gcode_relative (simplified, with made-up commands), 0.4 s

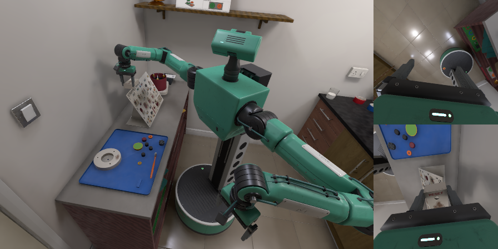R 419 -516 346, -2 -2 -100, 81 -58 0, 55. L 394 452 310, -1 0 -100, 0 -100 0, 110. Base. Camera 683 572 900, -44 -64 -63, -85 52 7

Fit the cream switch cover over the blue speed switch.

T1 G91 G1 X-3.5 Y-2.1 Z0.3 A0.1 B-0.1 C0.0 S45.3
T2 G91 G1 X-3.3 Y-2.1 Z2.1 A0.0 B-0.1 C0.0 S110.0
M100 (base) -68.1 -53.7 0.1
